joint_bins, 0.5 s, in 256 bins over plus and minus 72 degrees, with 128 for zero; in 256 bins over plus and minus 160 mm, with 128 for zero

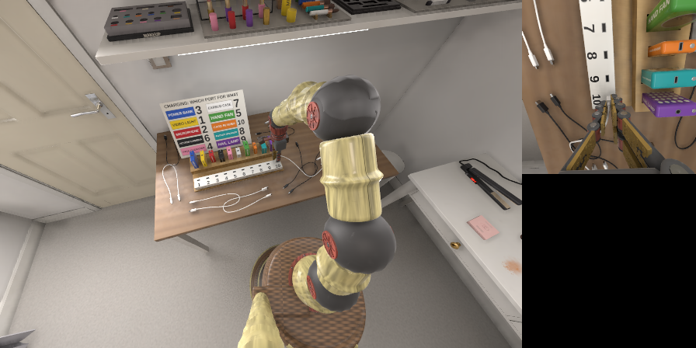R joints -13 19 24 94 -5 42 91, 591 108 70, 1 -6 -100, 97 26 0, 7. Torso joints 133. Base. Camera 46 193 828, 51 0 -86, 1 -100 0

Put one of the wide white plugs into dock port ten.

128 128 128 128 128 128 128 51 128 128 128 128
